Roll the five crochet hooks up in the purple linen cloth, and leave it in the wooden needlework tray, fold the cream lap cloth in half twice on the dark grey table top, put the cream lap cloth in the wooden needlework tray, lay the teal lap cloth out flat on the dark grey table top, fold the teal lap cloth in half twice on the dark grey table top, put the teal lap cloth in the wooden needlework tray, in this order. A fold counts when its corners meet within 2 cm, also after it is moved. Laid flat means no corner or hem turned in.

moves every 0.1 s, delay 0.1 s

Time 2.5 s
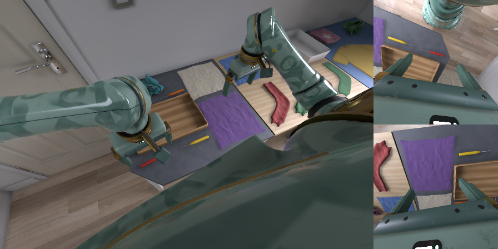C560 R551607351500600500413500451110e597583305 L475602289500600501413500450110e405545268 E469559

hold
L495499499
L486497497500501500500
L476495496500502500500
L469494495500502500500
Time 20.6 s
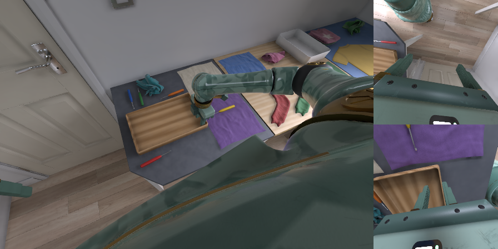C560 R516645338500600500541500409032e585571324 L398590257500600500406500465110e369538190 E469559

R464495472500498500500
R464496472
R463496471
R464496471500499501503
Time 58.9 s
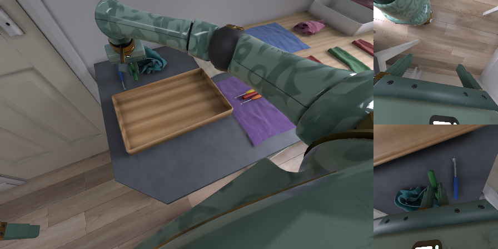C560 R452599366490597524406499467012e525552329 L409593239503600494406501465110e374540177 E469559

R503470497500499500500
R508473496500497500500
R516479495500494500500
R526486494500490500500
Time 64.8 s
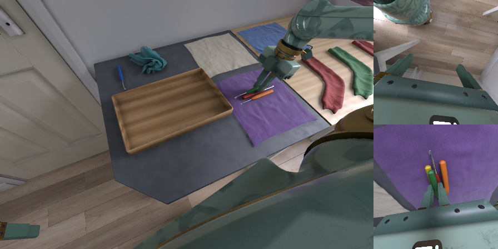C560 R567602345477597489538498407012e622528297 L409593239503600494406501465110e374540178 E469559

R500499499500500501510
R500499499500500501509
hold
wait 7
R501493500
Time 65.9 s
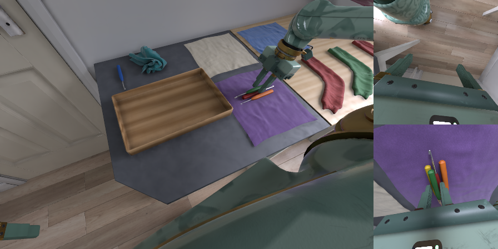C560 R567602345476596489538499407021e622528297 L409593239503600494406501465110e374540178 E469559

R500486500
R499480499501501499500
R497478499501502499500
R489479501500504500500
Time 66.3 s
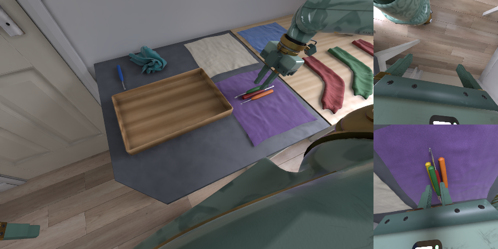C560 R567597345476597489537499407021e623526296 L409593239503600494406501465110e374540177 E469559

R479482502500508501500
R468487503500511502500
R461491503500514502503
R457492504500516502500
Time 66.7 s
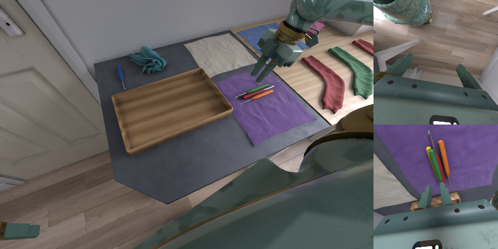C560 R558590346475597492527500404021e621528298 L409593239503600494406501465110e374540178 E469559

R455492504501516502500
R455493504501516502500
R456493504500516502500
R455492504500517502500
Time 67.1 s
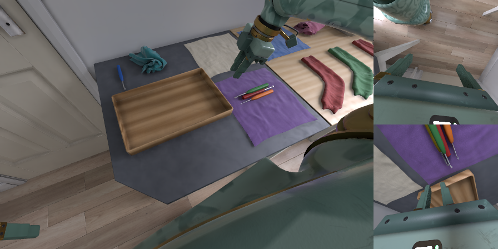C560 R540587348472596499504501400024e615539308 L409593239503600494406501465110e374540178 E469559

R455493504500517502503
R456493504500516503500
R456492504501516503504
R456493504501516502500
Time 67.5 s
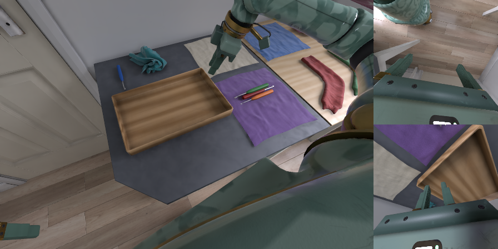C560 R520584350470595506480500402027e601549320 L409593239503600494406501465110e374540178 E469559

R456495505500516502500
R456497506501516502500
R457499506501516502500
R457500506501516502500
